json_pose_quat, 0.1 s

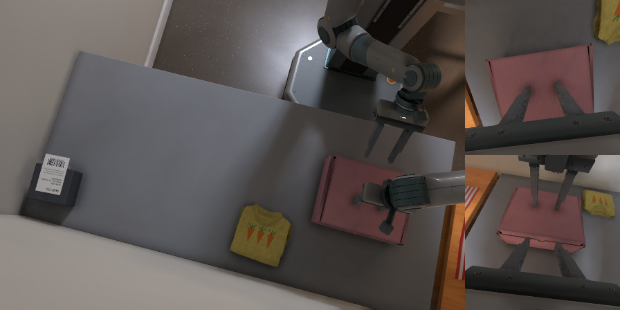R 482 8 123, 64 1 -77, 1 -100 0, 60. L 625 12 109, 3 0 -100, 0 -100 0, 60. Base. Camera 797 -349 1245, -18 -5 -98, -27 96 0
{"right": {"position": [0.482, 0.008, 0.123], "rotation": [0.002, -0.940, -0.007, -0.340], "gripper": 0.060}, "left": {"position": [0.625, 0.012, 0.109], "rotation": [0.000, -1.000, -0.002, -0.017], "gripper": 0.060}, "base": [0.000, 0.000, 0.000]}

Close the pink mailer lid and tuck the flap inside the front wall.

{"right": {"rotation": [0.001, -0.940, -0.007, -0.340]}, "left": {"position": [0.625, 0.013, 0.098], "rotation": [0.002, -1.000, -0.002, -0.016]}}
